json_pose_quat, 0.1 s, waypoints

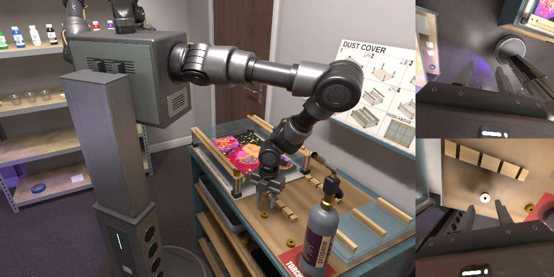R 113 -478 912, 0 0 -100, -16 -99 0, 46. L 451 301 1304, 0 0 -100, -60 -80 0, 50. Base. Camera -634 -643 1588, 77 41 -48, 45 -89 -3
{"right": {"position": [0.113, -0.478, 0.912], "rotation": [0.000, -0.997, 0.081, -0.002], "gripper": 0.046}, "left": {"position": [0.451, 0.301, 1.304], "rotation": [0.000, -0.949, 0.315, 0.000], "gripper": 0.050}, "base": [0.000, 0.000, 0.000]}

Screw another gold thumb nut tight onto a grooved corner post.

{"right": {"position": [0.112, -0.478, 0.897], "rotation": [0.001, -0.996, 0.084, -0.002]}, "left": {"rotation": [-0.001, -0.949, 0.316, -0.004]}}
